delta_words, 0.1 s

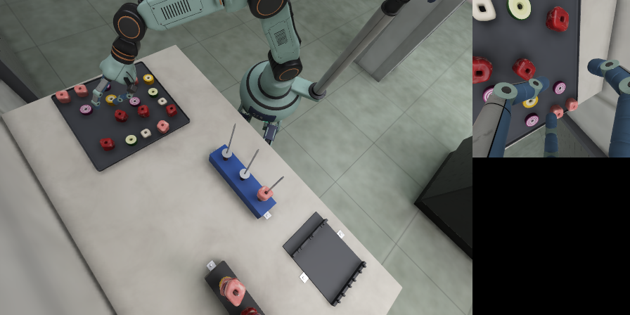R -302 618 464, -40 86 -32, -91 -42 2, 70, tips 0 -12 147, 50 29 147, -52 30 147. Base. Camera 743, 15 90 42, 99 -16 0

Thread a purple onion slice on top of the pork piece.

R left 48 down 34 away 22 tipnear 2 tipleft 2t500499501i500500500m500500500 B500500500
